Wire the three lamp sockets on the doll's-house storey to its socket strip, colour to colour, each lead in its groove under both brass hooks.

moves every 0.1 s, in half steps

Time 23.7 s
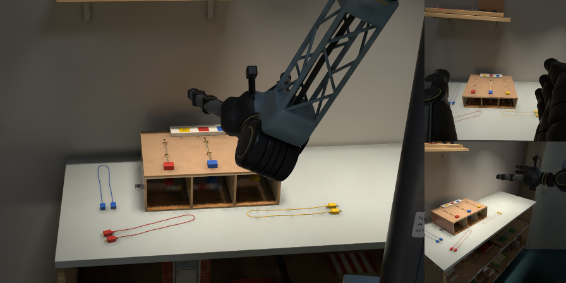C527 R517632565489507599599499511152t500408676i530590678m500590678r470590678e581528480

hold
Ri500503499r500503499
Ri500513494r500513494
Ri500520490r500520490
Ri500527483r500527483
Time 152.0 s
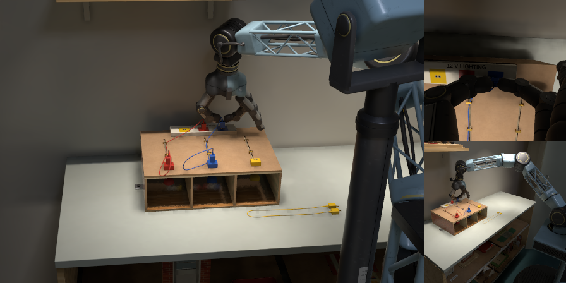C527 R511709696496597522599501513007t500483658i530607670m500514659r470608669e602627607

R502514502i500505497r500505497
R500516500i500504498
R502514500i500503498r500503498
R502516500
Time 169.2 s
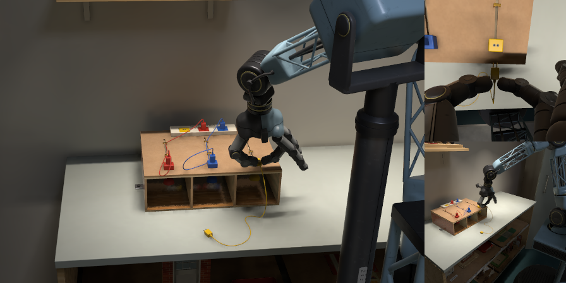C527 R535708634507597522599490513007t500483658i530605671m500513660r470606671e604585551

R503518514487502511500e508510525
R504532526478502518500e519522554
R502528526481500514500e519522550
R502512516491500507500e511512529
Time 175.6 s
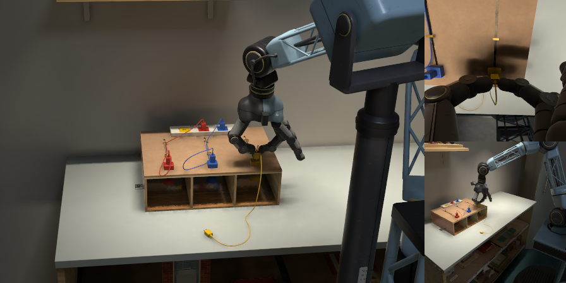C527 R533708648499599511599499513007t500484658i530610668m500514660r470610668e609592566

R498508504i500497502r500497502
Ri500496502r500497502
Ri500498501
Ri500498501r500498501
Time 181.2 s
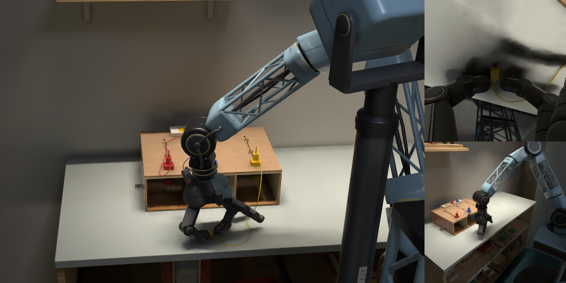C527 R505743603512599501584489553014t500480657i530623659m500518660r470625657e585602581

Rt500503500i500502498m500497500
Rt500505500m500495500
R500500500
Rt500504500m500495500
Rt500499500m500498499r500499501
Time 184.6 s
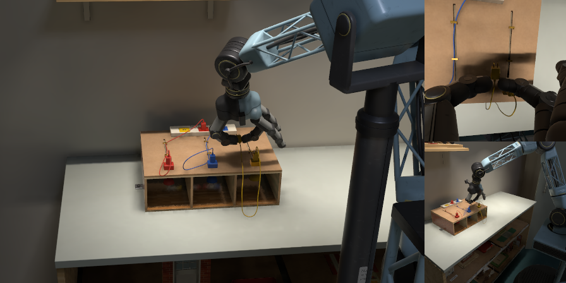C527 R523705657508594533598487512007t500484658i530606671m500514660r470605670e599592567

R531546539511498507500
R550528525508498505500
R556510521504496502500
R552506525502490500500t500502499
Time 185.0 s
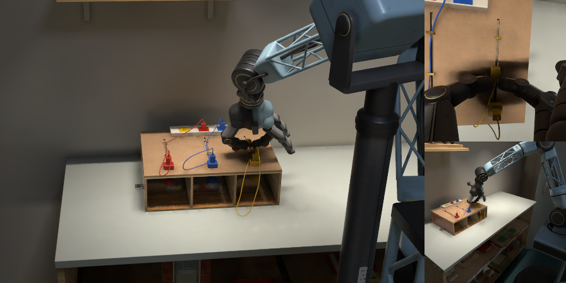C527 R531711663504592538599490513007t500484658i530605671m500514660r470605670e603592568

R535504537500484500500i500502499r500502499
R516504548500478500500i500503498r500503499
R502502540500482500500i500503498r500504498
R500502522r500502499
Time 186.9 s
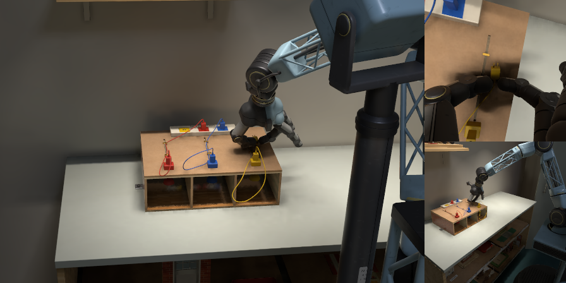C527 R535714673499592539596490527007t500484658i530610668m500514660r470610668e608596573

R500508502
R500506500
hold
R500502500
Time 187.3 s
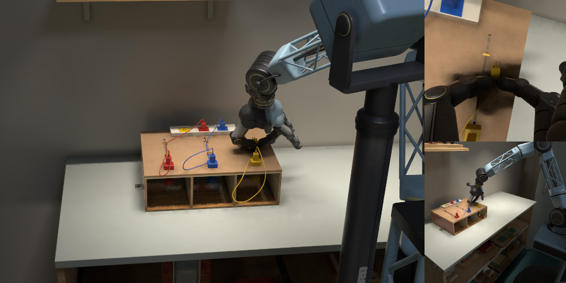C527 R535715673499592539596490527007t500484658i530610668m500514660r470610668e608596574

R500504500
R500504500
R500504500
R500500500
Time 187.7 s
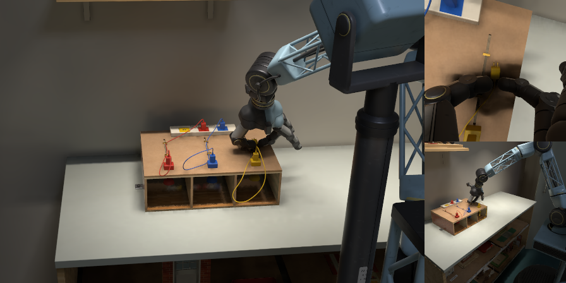C527 R535716673499592539596490527007t500484658i530610668m500514660r470610668e608596574

hold
hold
hold
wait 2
R490498497
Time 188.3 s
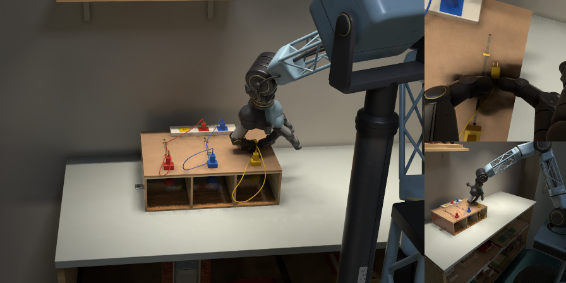C527 R535716673499592539596490527007t500484658i530610668m500514660r470610668e608596574

R480496494
R471498491
R467498491
R465500491
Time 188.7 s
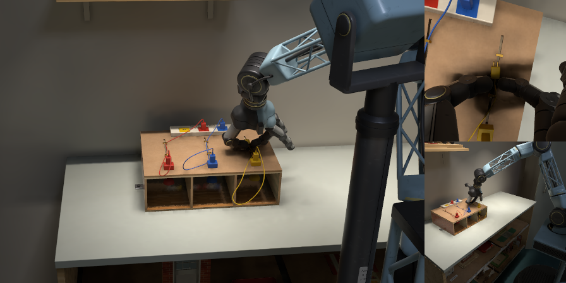C527 R529715671499592539596490527007t500484658i530610668m500514660r470610668e605597575

R465500493
R470500501
R475500512498502500500
R486494517498510500500
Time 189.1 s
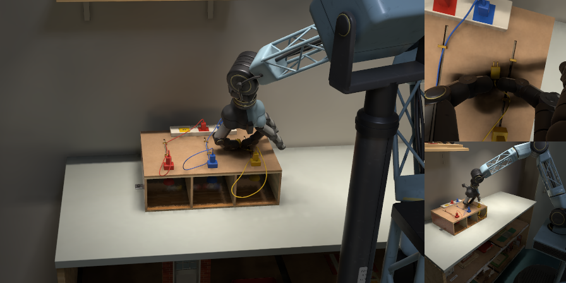C527 R523715672500592538596490525007t500484658i530610668m500514660r470610668e602598578

R492490517500518500500
R496488522502524500500
R497492534500524500500
R498496548500524500500
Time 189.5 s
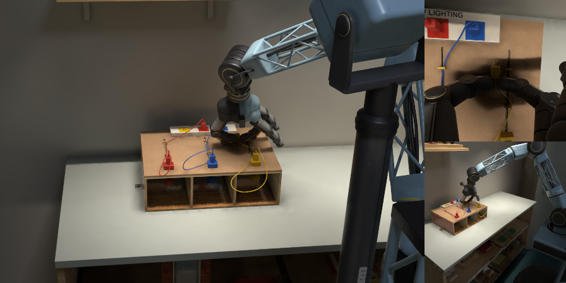C527 R523713678506593538599490510007t500484658i530610668m500514660r470610668e598601581

R497500552500522500500
R498504544500516500500
R501510530502508500500
R512510517502504500500
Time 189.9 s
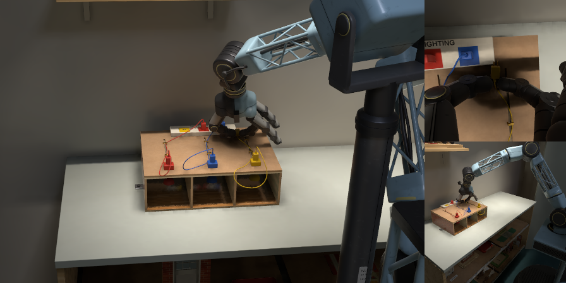C527 R522714685510593537599490500007t500484658i530610668m500514660r470610668e594606587

R519508508
R528504507
R532502505
R532498505
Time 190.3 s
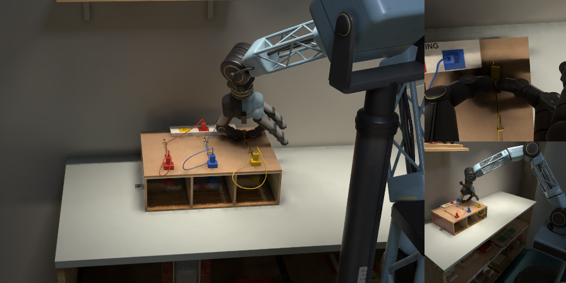C527 R528716687510592537599490499007t500484658i530610668m500514660r470610668e597606587

R530498503
R532500503
R530500503
R520500502
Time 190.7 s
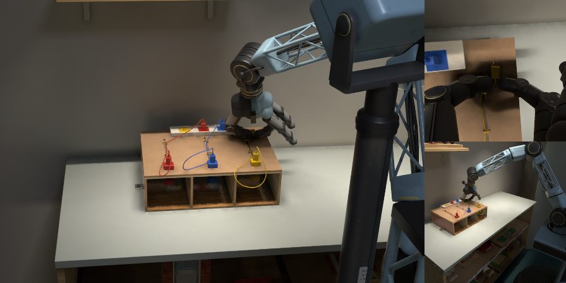C527 R534715688510592537599490499007t500484658i530610668m500514660r470610668e600604586

hold
R500500500500500498500
hold
hold
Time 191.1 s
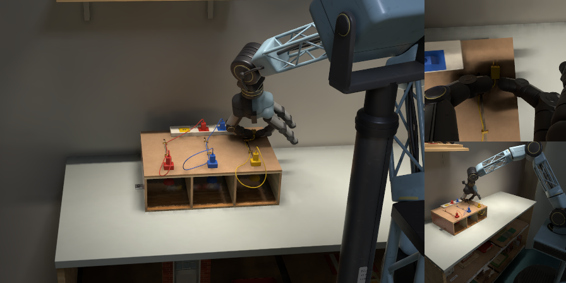C527 R534715688510592537599489499007t500484658i530610668m500514660r470610668e600604586

R493478509486496503500
R481458514471492505500
R465458509465492509500
R448472497465492509500
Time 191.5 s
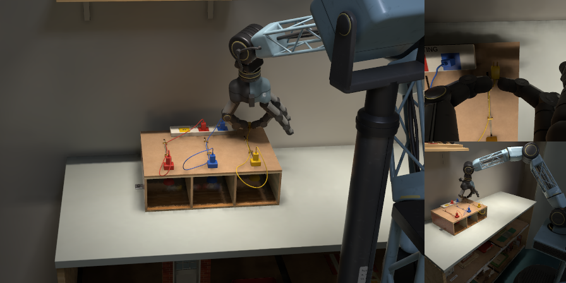C527 R529709689505598520600493505007t500484658i530610668m500514660r470610668e602610592

R437486490467490507500
R435498490469490505500
R437510488473492506500i500500501m500496498
R445514489478496504500i500498502r500498501e460548538
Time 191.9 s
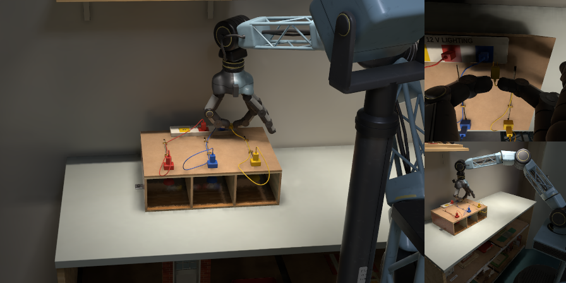C527 R516709686501600500599499512007t500484658i530610668m500514660r470610668e596621603

R466512497488498503500i500497502r500497502
R486504505
R499498506i500499500m500497499r500500501
R499498506i500502499r500502499
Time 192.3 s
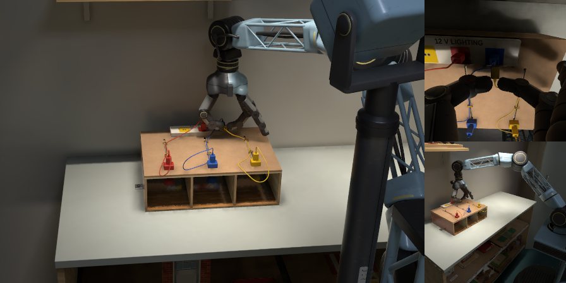C527 R513710686500600497599500513007t500484658i530607670m500514660r470608669e593625606

R498496504
R500492504i500502499
R502490504
R500492504502500500500
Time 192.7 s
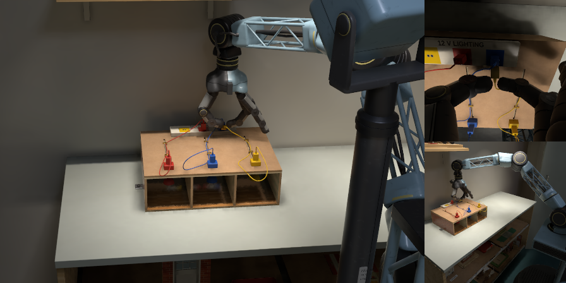C527 R513708687500600497599500513007t500484658i530609669m500514661r470609669e592626606

R500492504
R500492504502500500500
R500492504502500500500
R499492506
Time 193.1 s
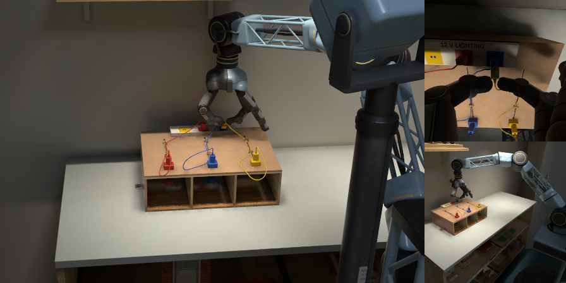C527 R513707688500600498599500513007t500484658i530609669m500514661r470609669e592625606

R499492506502500500500
R501494506
R501494506502500500500
R499494508
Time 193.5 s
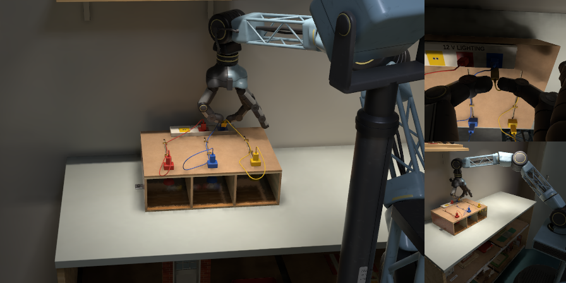C527 R513706689500600499599500513007t500484658i530609669m500514661r470609669e592625606

R499498506502500500500
R500500502
hold
hold
hold
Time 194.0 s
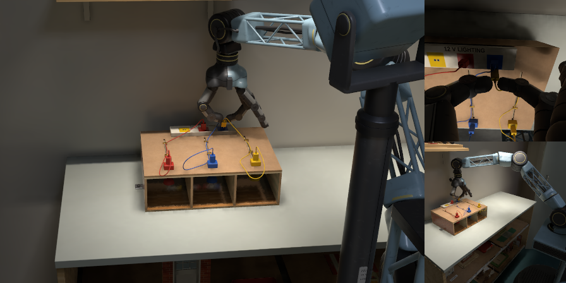C527 R513705690500600500599500513007t500484658i530609669m500514661r470609669e592625606

R501488486
R498476476
R482464474
R463466483
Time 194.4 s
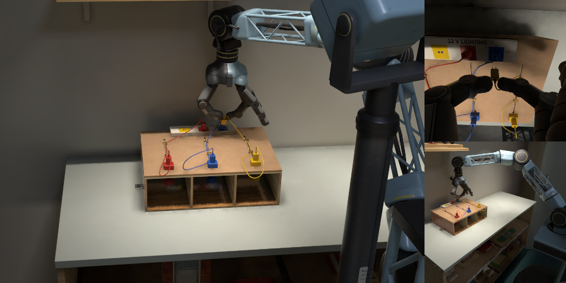C527 R512701686500600500599500513007t500484658i530609669m500514661r470609669e592622603

R443480489
R432490492
R426502493
R426508497
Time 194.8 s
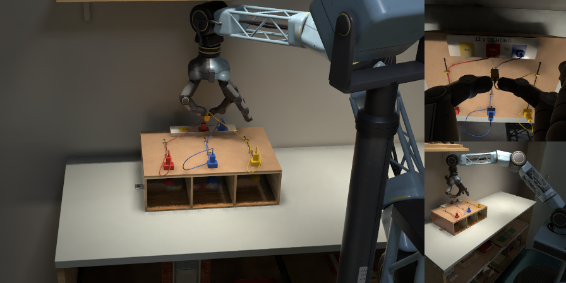C527 R499699684500600500599500513007t500484658i530609669m500514661r470609669e583626605

R434514500500500496500
R442520501501500492500
R454528500501498488500
R470532499501498484500
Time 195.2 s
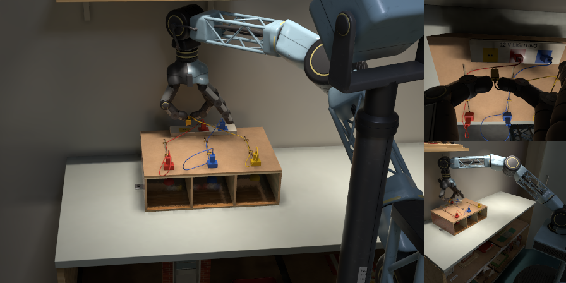C527 R487702684505600500599495513007t500484658i530609669m500514661r470609669e569633607

R486524501503500488500
hold
hold
hold
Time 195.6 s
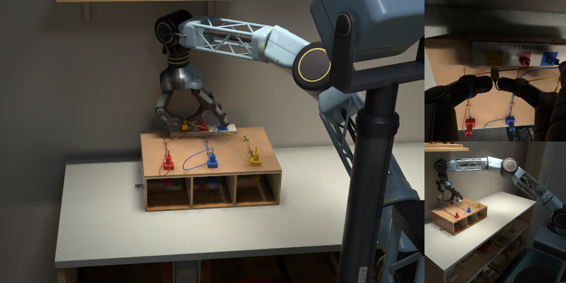C527 R485705684510599501599490513007t500484658i530609669m500514661r470609669e564636607

hold
hold
R501500508500500502500
R502502516499500506500
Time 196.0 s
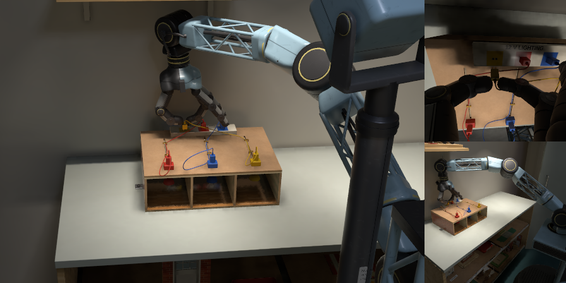C527 R485705685510600501599490513007t500484658i530609669m500514661r470609669e565636607

R504504520499500512500
R504504518499500514500e522500506
R503502510499500512500
R502502504499500508500
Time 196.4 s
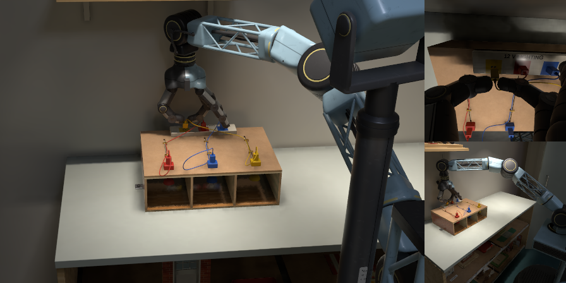C527 R485706688502600500599498513007t500484658i530609669m500514661r470609669e568637608

R502500500
hold
hold
hold
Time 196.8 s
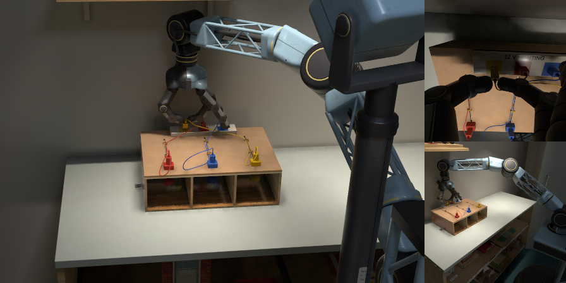C527 R485706688500600500599500513007t500484658i530609669m500514661r470609669e569636609

R500500500
hold
R498502500
R500502498
R500504498
hold
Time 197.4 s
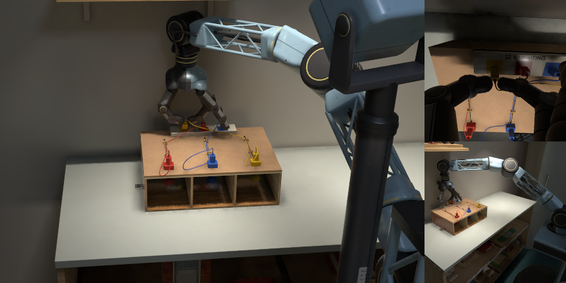C527 R485707688500600500599500513007t500484658i530609669m500514661r470609669e569636609

R500502500
R500502502
hold
hold
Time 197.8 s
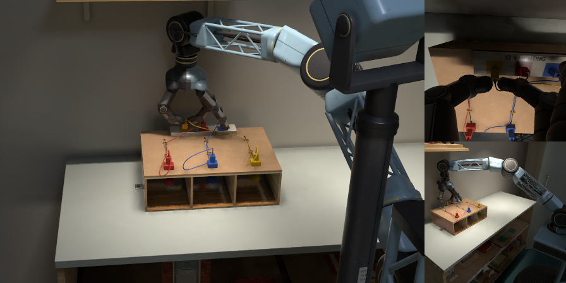C527 R485707689500600500599500513007t500484658i530609669m500514661r470609669e569637609

hold
hold
R500500502504500500500
R500502502508500501500
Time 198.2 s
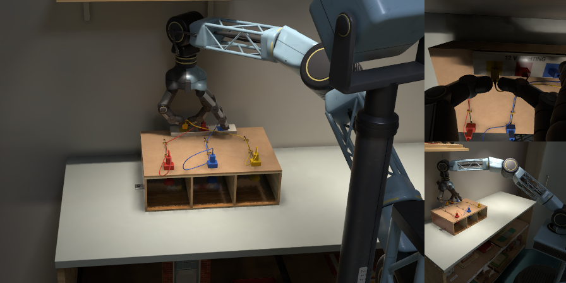C527 R485707689500600501599500513007t500484658i530609669m500514661r470609669e569636609

R500502502512500501500
R500502504514500501500
R500502504514500501500
R500504504512500503500
